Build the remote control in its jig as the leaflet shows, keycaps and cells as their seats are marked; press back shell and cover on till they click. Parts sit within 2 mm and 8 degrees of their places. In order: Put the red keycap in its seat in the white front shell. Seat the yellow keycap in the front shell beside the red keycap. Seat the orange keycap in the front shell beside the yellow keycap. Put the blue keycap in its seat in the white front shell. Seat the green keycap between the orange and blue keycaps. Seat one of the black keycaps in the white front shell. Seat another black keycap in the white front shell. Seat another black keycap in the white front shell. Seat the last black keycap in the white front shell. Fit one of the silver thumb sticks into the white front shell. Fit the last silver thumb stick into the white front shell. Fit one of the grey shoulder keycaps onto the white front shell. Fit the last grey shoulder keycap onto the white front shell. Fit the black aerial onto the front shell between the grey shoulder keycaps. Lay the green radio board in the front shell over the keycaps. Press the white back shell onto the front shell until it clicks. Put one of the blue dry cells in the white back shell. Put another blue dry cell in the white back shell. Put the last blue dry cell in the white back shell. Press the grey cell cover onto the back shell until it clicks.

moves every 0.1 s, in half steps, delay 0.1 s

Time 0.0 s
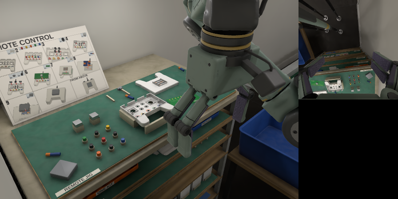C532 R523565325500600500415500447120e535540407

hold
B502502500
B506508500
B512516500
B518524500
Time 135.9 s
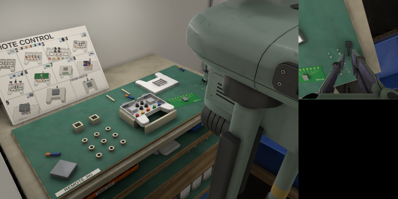C532 R566625495500600500595500530019e621576425

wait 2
R502508501
R503518499
R503524499500502500500
R500522500
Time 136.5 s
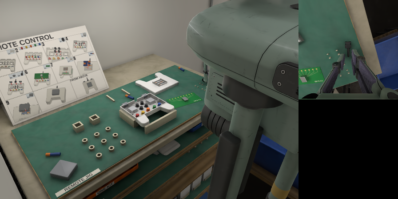C532 R566627495500600500596500530019e621577425

R500516500
R500510500500500500481
R500506500
hold
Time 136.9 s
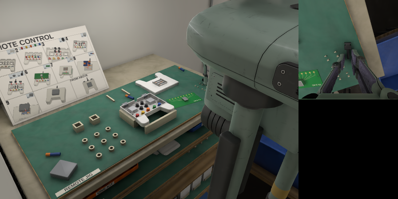C532 R566630495500600500596500529016e621579424

hold
hold
hold
hold
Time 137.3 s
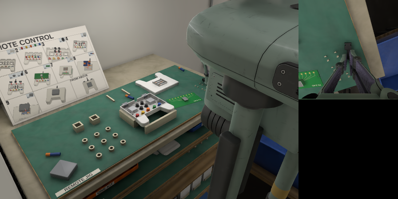C532 R566630495500600500596500529006e621579425

hold
R500498500
R496486498500496500500
R489472495500488500500
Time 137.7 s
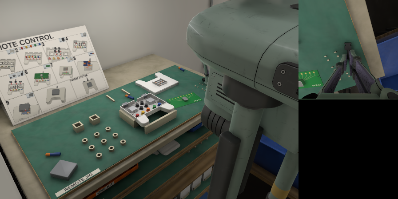C532 R566630495500600500596500529006e621579425

R469470487500464500500
R447478477500440500500
R432484470500422500500
R425486466500414500500
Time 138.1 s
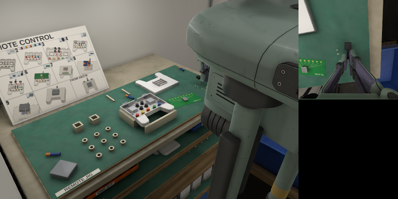C532 R558624491500600500581499558006e620577426

R423488465499414502500
R423488465499414502500e475482524
R424488464498412499500e470472525
R423486463498410499500
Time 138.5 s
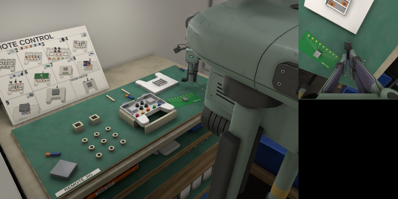C532 R542622484500600501530499595006e615575431

R423488465499412502500
R423488467499410502500e463500535
R425488466500414500500e459476529
R423488465500412500500e454476531
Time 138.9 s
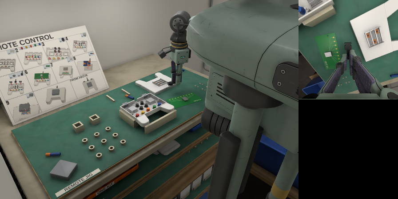C532 R525619476500600500465500594006e607573438

R423488465500412500500
R423488465497412501500
R425490466499414502500
R425494466500412500500e442492532
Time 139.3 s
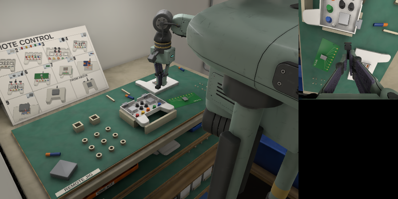C532 R509616469500600500415500553006e597571446

R425498466500412500500e439478526
R423500465500412500500e435490529
R425500466499414502500
R427500467499416502500
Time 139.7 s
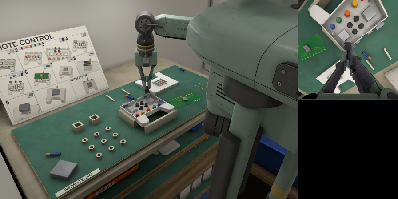C532 R493616461501600500400501491006e583569452

R436502471500426500500
R447506477500440500500
R462510482500456500500
R477512489500474500500
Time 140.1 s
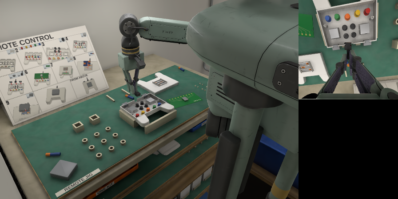C532 R480617455501600500417500444006e570572458

R491508496499488502500
hold
R500500500
hold
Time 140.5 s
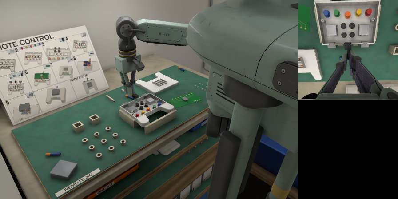C532 R478618454500600500422500437006e567574459

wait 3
R500506500
R497510501501500498500
R497510501
R497508501
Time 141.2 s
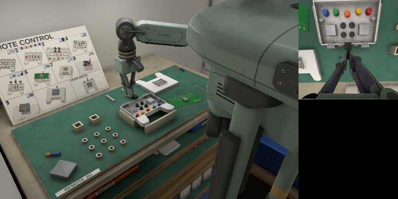C532 R478619454501600500422500437006e567574459

R500508500
R500508500
hold
hold
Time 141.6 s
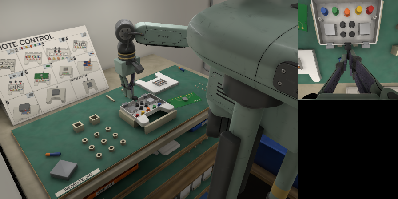C532 R478621454501600500422501437006e566575459

R500500500
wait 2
R500506500
R500512500500500500510
R502510501500500500507
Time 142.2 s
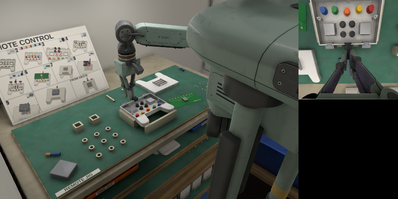C532 R478622454501600500422501437006e566575459

hold
hold
R498496499
R500484500
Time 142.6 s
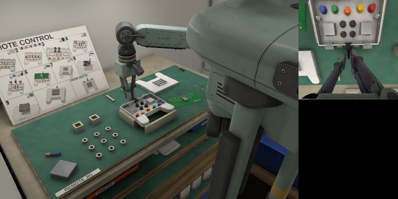C532 R478623454501600500422501437013e567576459

R509470500500500500517
R540470504500504500500e542468482
R576480508500510500500e583460467
R599492510500512500500e601478460
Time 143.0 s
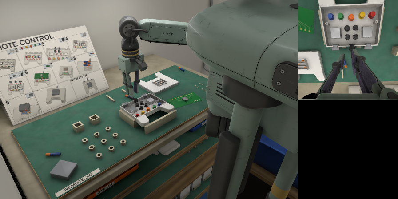C532 R483618455501600500421501439024e570572458

R608498510500512500500
R610504511500512500500
R612508512500514500500
R610518511498514499500
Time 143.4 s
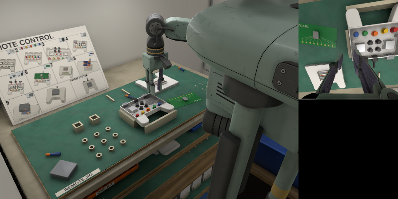C532 R506617457500600501416500446030e592571449

R607526509498512499500e591528435
R596528508498512499500e579502429
R579524507501510498500e561486434
R556518505501506498500e540492453
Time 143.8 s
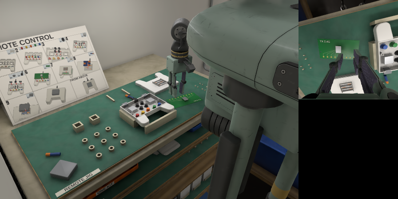C532 R528622460499600500411500454030e612575435

R536512504500504500500
R519506502
R506502501
hold
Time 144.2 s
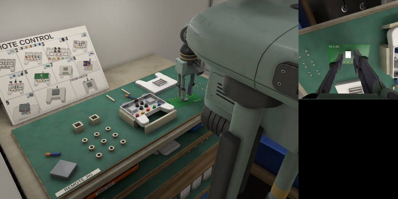C532 R535625460499600500410500456030e618575427

hold
hold
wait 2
R499508502
R499516502498502499500
